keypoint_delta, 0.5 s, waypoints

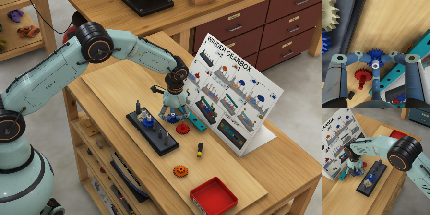R 71 1204 1199, -1 100 0, 83 1 56, 25, tips 0 -21 132, 17 10 132, -17 10 132. Base. Camera 1222, 1 69 72, 100 -2 0

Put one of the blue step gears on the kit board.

R499498499498500499506500505t500498500i502502500m498501500 B500500500
